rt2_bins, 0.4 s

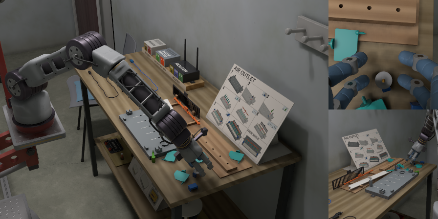R 780 -592 39, 49 6 -87, 11 -99 -1, 41, tips 18 -28 146, 18 29 146, -18 29 146, -18 -29 146. Base. Camera 175 -1574 980, 37 77 -52, 90 -44 -1

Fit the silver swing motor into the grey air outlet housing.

0 128 128 123 128 128 128 171 128 128 128 128 128 128 128 128 128 128 128 128 128 128 128
